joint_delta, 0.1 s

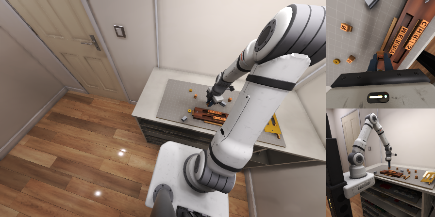R joints 4 27 122 1 31 57, 499 -32 945, 1 0 -100, -88 -47 -1, 18. Torso joints 557. Base. Camera -9 168 1574, 52 14 -84, 26 -97 0

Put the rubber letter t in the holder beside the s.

R535458586495461659482
